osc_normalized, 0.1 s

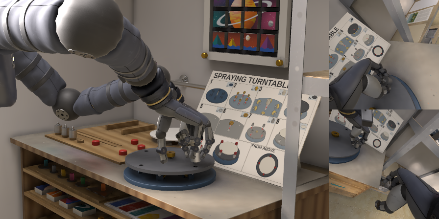R 452 -239 152, 0 0 -100, 99 17 0, 36, tips 15 12 124, 15 81 125, 6 44 74, -10 40 66, -21 39 59. L 585 -19 90, 0 0 -100, -99 16 0, 21, tips 15 -28 124, 24 -64 126, 6 -64 125, -10 -42 56, -22 -42 51. Base. Camera 46 -1277 461, 33 93 -18, 94 -34 1

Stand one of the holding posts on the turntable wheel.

[0.000, 0.000, 0.000, 0.000, 0.000, 0.000, 0.25, 0.000, 0.000, 0.000, 0.000, 0.000, 0.000, 0.000, 0.000, 0.000, 0.000, 0.000, 0.000, 0.000, 0.000, 0.000, 0.006, -0.003, -0.003, 0.000, 0.000, 0.000, 0.87, 0.000, 0.000, 0.000, 0.000, 0.000, 0.000, 0.000, 0.000, 0.000, 0.000, 0.000, 0.000, 0.000, 0.000, 0.000, 0.000, 0.000, 0.000]
